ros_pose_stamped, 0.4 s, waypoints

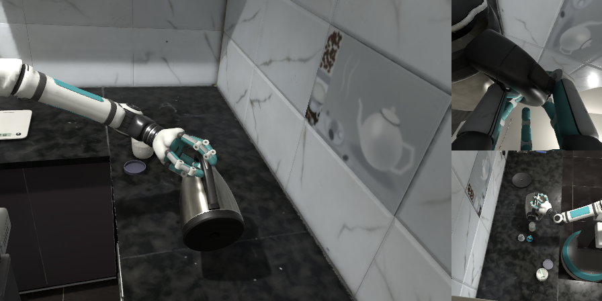R -43 -627 288, -68 -71 -19, -53 30 79, 38, tips 0 -8 141, 26 -13 145, 14 18 153, -30 39 148, -10 -5 147. Camera -779 -377 854, 78 -31 -55, -29 -95 12
pose: {position: {x: -0.0428, y: -0.6266, z: 0.2880}, orientation: {x: 0.591, y: -0.496, z: -0.043, w: 0.634}}
gripper: {position: 0.0381}
thumb: {thumb_x: 0.0000, thumb_y: -0.0084, thumb_z: 0.1409}
index: {index_x: 0.0264, index_y: -0.0133, index_z: 0.1446}
middle: {middle_x: 0.0142, middle_y: 0.0182, middle_z: 0.1526}
ring: {ring_x: -0.0304, ring_y: 0.0393, ring_z: 0.1476}
little: {little_x: -0.0100, little_y: -0.0048, little_z: 0.1467}

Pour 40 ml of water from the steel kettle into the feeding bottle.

pose: {position: {x: -0.0426, y: -0.6263, z: 0.2905}, orientation: {x: 0.590, y: -0.492, z: -0.046, w: 0.639}}
gripper: {position: 0.0230}
thumb: {thumb_x: 0.0000, thumb_y: 0.0057, thumb_z: 0.1306}
index: {index_x: 0.0256, index_y: -0.0140, index_z: 0.1445}
middle: {middle_x: 0.0112, middle_y: 0.0153, middle_z: 0.1513}
ring: {ring_x: -0.0306, ring_y: 0.0393, ring_z: 0.1473}
little: {little_x: 0.0021, little_y: -0.0001, little_z: 0.1398}
